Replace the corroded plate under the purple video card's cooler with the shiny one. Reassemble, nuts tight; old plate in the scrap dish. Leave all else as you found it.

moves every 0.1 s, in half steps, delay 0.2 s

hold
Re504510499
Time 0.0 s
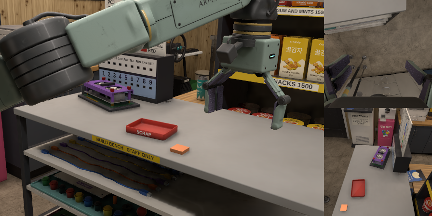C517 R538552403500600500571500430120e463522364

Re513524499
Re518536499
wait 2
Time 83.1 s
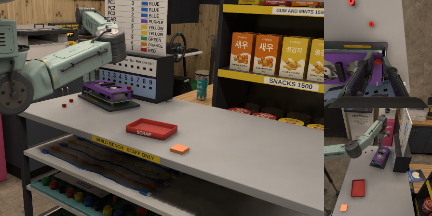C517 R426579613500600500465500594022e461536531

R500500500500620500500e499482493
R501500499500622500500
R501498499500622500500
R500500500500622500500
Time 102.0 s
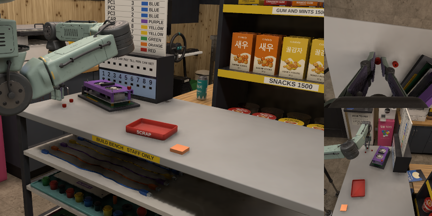C517 R403596587500600499553500585013e467532524

R500504500
hold
hold
hold
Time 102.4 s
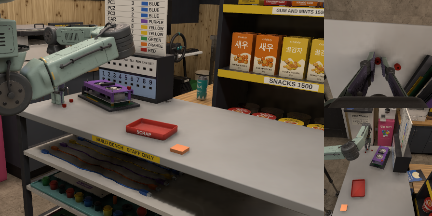C517 R403597587500600500554500584023e468533524

hold
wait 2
R500454500500548500500
R503408500500596500503e492464491
R508390500500618500500e495476494
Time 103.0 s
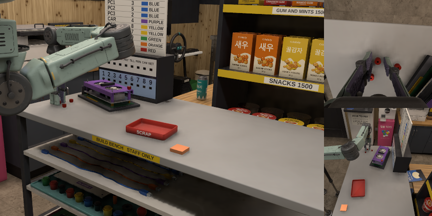C517 R403597587500600500557500582028e467531523

R520406501499618499500
R544430500497620500500e508478479
R565454499500616500500e521486467
R589478499500616500500e530486453
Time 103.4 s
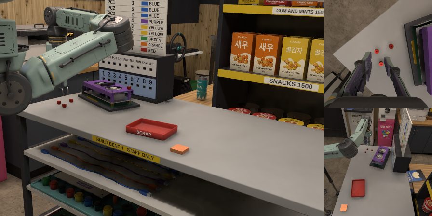C517 R407574587500600500600500500031e467525520

R606492499500620500500e536496450
R613500498499618501500e538510453
R613500498499616501500e531500452
R612500500499616499500e521486453
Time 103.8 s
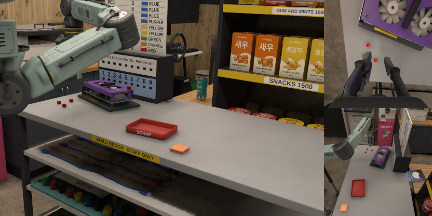C517 R425571587500600500572500431031e475524510

R612500500499618499500e520496460
R615500500500620500500e522510465
R615502500500618500500e517504468
R606508499499616499500e508492473
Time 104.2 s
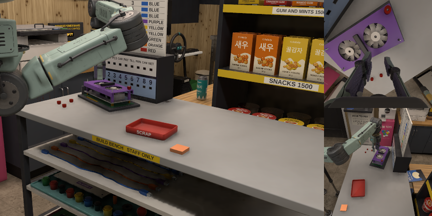C517 R453571586499600500483500401031e479524501

R593512498500610497500e505490479
R557508499500568497500
R521502499501526499500
hold
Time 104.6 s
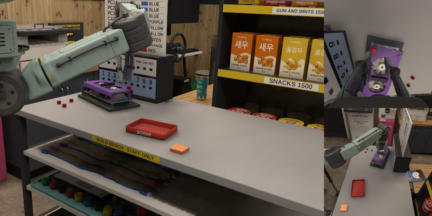C517 R471573586500600500424500435031e481523497

hold
hold
hold
R499516501500526500500
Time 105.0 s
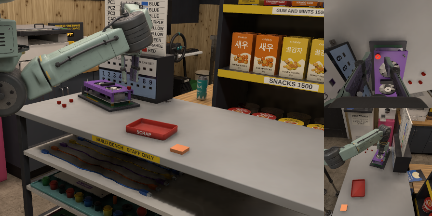C517 R472573586500600500422500438031e481523496

R499532501500548500500
R500534500500538500500
R500524500500514500477
R500514500
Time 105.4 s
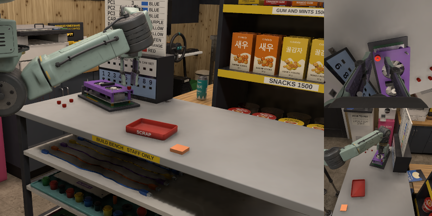C517 R471578586500600500410500457031e481524496

R500508500
R500504500
hold
hold
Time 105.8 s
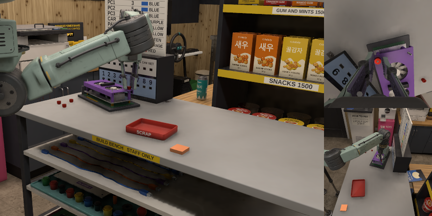C517 R471580586500600500409500458015e482525496

hold
hold
R500500500500450500500e501504501
R500500500500400500500
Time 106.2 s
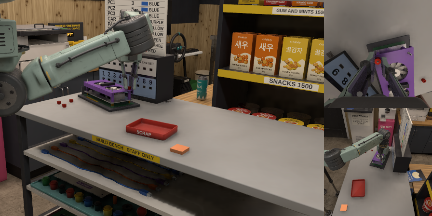C517 R471580586500600500411500454014e482525496

R500500500500382500500e508524503
R501500499500380500500
R503500500500376500500e507522504
R503500500500378500500
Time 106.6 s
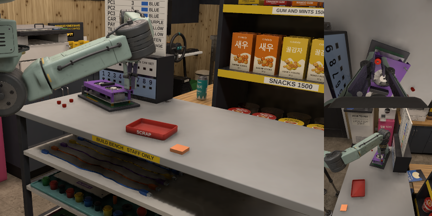C517 R471580586500600500478500403014e483529497

R501500501500378500500e504520504
R501500501500378500500
R501500501501378499500e504518504
R501500501501378499500
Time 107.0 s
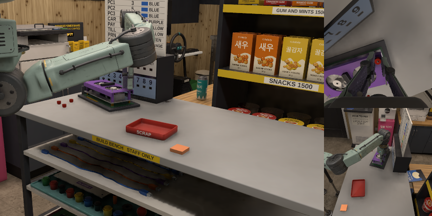C517 R471580586500600500554500416014e485534498

R501500501500380500500e503516503
R501500501500376500500
R500500503500376500500e501514504
R500500503501378499500e500504503
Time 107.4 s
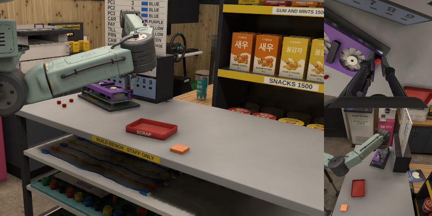C517 R472580586500600500599500489014e485538499

R500500503501378499500e497486497
R500500503500378500500e497490500
R500500503500380500500
R500500503500380500500e501512504
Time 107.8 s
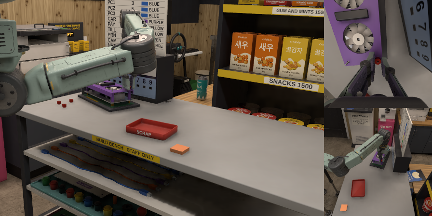C517 R472580586500600500570500572014e485537499

R499500501501380501500e500494497
R499500501501378501500e499486496
R499500501501374499500
R499500501501378499500e501510501
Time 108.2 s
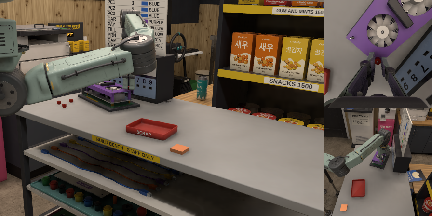C517 R472580586500600500488500599014e485537499

R499500501500380500500e500506503
R500500500500376500500e499488496
R500500500500378500500e499488496
R500500500500388500510
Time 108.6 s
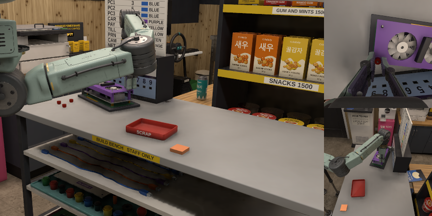C517 R471580586500600500414500552014e485538499

R500500500500428500508
R500500500500472500500
hold
R500500500500508500500
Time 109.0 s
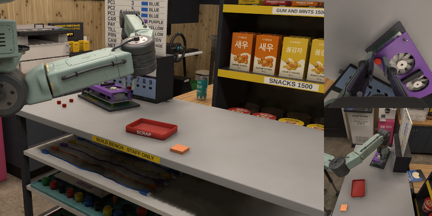C517 R471580586500600500400500500022e485539499

R500500500500550500500e499488496
R500500500500596500500
R500500500500618500500e497482494
R501502501500622500500
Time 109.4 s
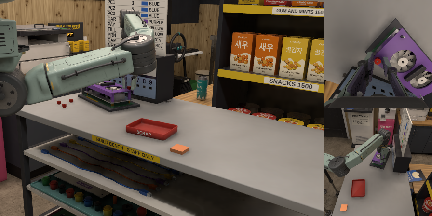C517 R471580586500600500411500545022e485537499

R501500501500622500500e496480496
R500500500501622501500
R500498500500620500500e495478494
R500500500500622500500
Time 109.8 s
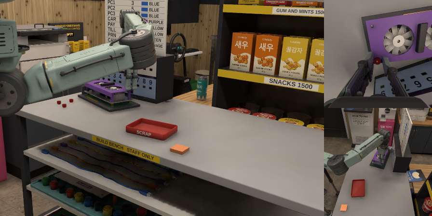C517 R472580586500600500479500598022e484534498

R500500500500624500500e493474496
R500500500500622500500
R500498500500620500500e492474497
R500500500500622500500
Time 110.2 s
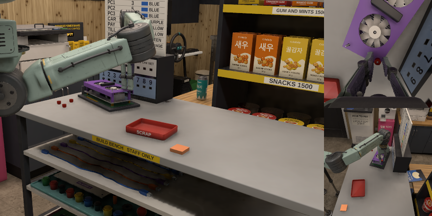C517 R472580586500600500555500584022e483529497

R501500499500622500500e500498497
R501500499500624500500
R501500499501620501500e503504500
R500500500501622501500
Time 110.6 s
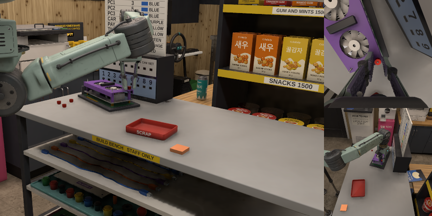C517 R472580586500600500600500498022e482527497

R500500500500624500500
R499500499500622500500e501504501
R499500499500622500500
R501500499499624501500
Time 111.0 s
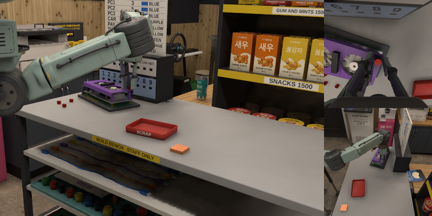C517 R472580586500600500570500428022e482526496

R500498500500624500500e500502503
R499500501500622500500
R500502500500622500500
R500500500500614500486e501502499
